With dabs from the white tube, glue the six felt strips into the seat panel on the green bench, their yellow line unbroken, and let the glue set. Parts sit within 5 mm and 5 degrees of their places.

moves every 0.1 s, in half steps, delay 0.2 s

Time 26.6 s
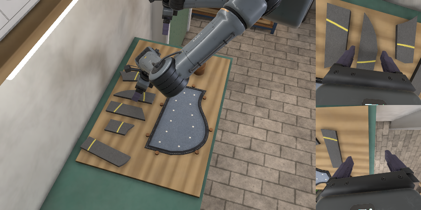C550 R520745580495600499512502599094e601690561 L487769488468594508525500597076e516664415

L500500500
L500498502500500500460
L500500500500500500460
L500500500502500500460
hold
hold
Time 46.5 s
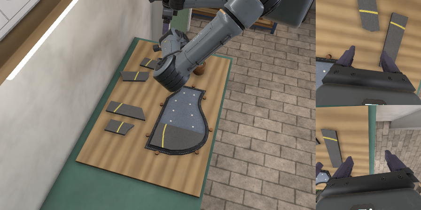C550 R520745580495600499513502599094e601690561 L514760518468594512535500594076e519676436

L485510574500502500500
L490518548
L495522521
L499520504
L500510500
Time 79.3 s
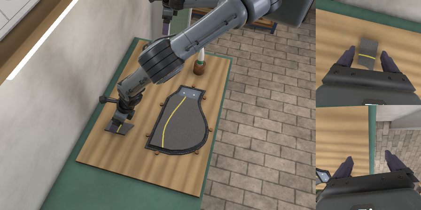C550 R520745580495600499512502599094e601690560 L466765443467594509527500596076e509636401

hold
L500504500
hold
L498500500500500500460
L500500500500500500460
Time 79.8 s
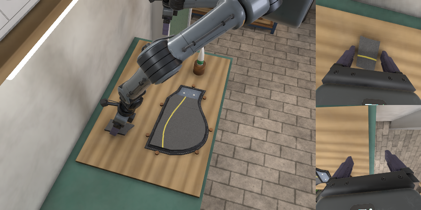C550 R520745580495600499512502599094e601690560 L466770444467594509527501596076e508639404

L500500500500500500460
hold
hold
L500500500500500500460
L500500500500500500490
L500500500500500502490
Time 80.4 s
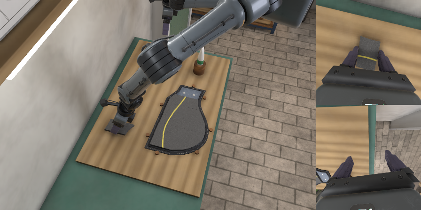C550 R520745580495600499512502599094e601690560 L466770444467594509527501596057e508639404

L500500500500500500490
hold
hold
hold
hold
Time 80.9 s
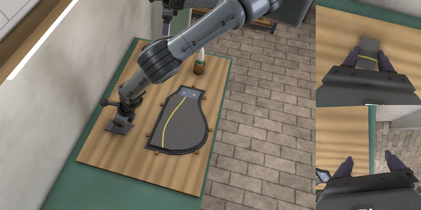C550 R520745580495600499512502599094e601690560 L466770444467594508527501596057e508639404

hold
L500488500
L502472502500498500500
L506454503500490500500
L517448510500480500500
L535466520500460500500
L550488528500442500500
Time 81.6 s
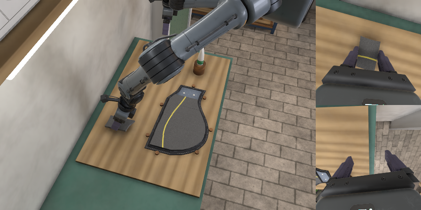C550 R520745580495600499512502599094e601690560 L468761445466594506519501598057e510634399

L559500533500436500500e481522537
L561502533498434500500
L559500533498432500500
L563502532498432500500
L565502534500432498500
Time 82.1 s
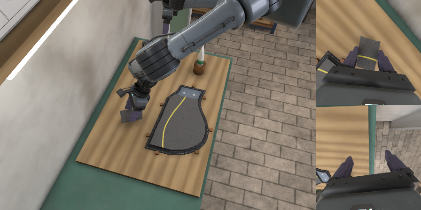C550 R520745580495600499513502599094e601690561 L484759453468594486460500592057e506640408

L565502536500430498500
L563502534498430498500
L565502534498432498500e493536569
L567500536498432500500e487518572
L565500536498432500500e483504573
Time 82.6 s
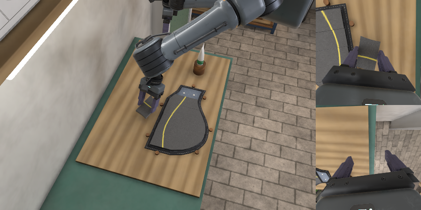C550 R520745580495600499513502599094e601690561 L502759463484594470412500548057e504652424

L565500538500430498500e482496567
L565500538500430498500e483490559
L565500538500432498500e487488554
L566500540500432500500e491488543
L566500542500432500500e499502524
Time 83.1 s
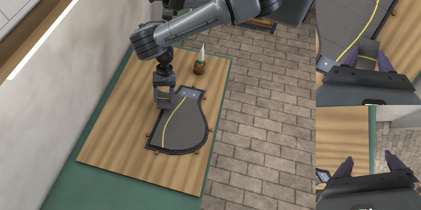C550 R520745580495600499512502599094e601690561 L520759473506594465401500484057e500650441

L566500542500432498500e507516505
L566502540500432498500
L564500542500432500500
L562500542500432500500
L558500541500436500500
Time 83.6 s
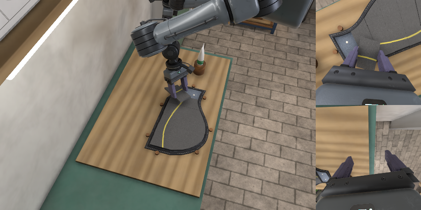C550 R520745580495600499512502599094e601690561 L538759484525594475431500427057e502655443

L549506534500446500500
L538514527502456500500
L522522515502474500500
L509524505
L501516504500498500500
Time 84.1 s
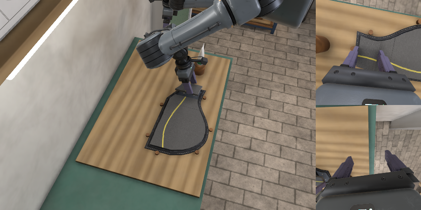C550 R520745580495600499512502599094e601690561 L550762493534594489471500404057e506661439

L500508500
hold
L500502498
hold
hold
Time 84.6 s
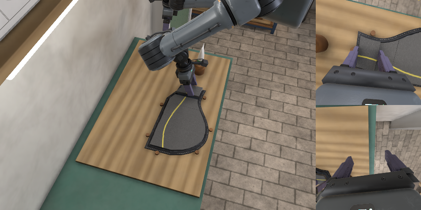C550 R520745580495600499512502599094e601690561 L550765493534594490472500404057e507663440

hold
L498504500
L496508501
L496508499
L498508496
L499506496
L499504496
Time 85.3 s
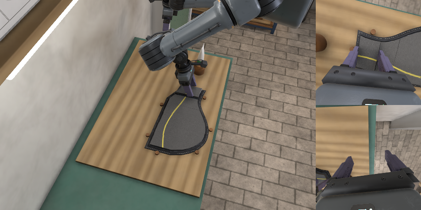C550 R520745580495600499512502599094e601690561 L549766493534594490472500404057e507663440

L500506498496500502500
L500508500490500503500
hold
hold
hold
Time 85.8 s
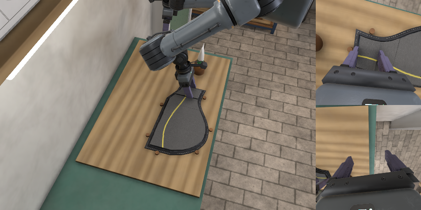C550 R520745580495600499512502599094e601690561 L549768492533593486472495404057e508664443

hold
hold
L500500500500500500515
L500500500500500500509
hold
hold
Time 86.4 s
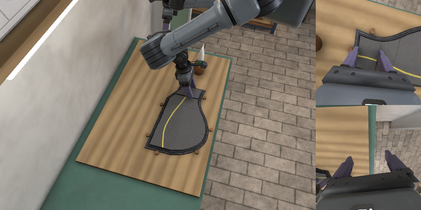C550 R520745580495600499512502599094e601690561 L549768492533594486472495404057e508664443

hold
hold
hold
hold
L500492500
L500482500502500500500
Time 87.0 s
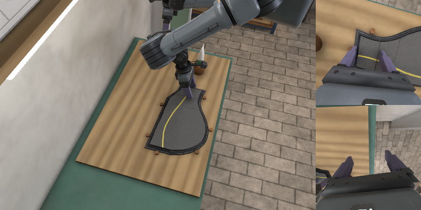C550 R520745580495600499512502599094e601690561 L549768492533594486472495404066e508664443

L491462495504500499528
L478442487506500497500
L462432473506500497500
L444434459
L433436450
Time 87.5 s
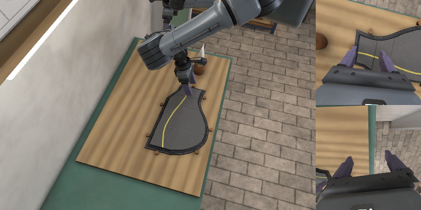C550 R520745580495600499512502599094e601690561 L546758490533594489471499404066e504657434

L431438448
L433440450
L438446454e498448450
L451456462e496450466
L469472476e495462480
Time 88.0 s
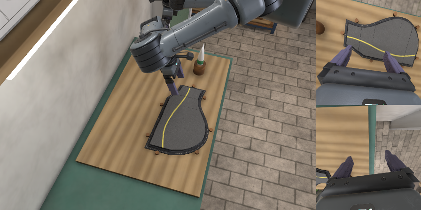C550 R520745580495600499512502599094e601690561 L528740477534594490472500404094e502642417

L482486488e495476493
hold
hold
L500500500
hold
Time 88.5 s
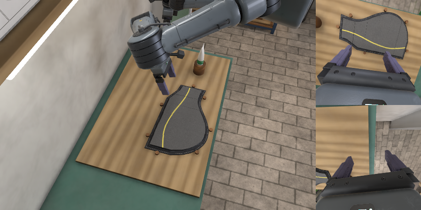C550 R520745580495600499512502599094e601690561 L522735472534594490472500404094e501636415

hold
hold
hold
hold
hold
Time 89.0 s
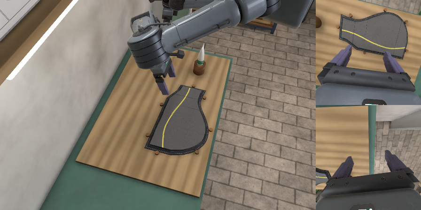C550 R520745580495600499512502599094e601690561 L521735472534594490472500404094e501636415

hold
hold
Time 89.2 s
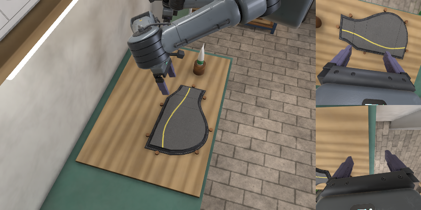C550 R520745580495600499512502599094e601690561 L521735472534594490472500404094e501636415

hold
hold
hold
hold
hold
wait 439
done
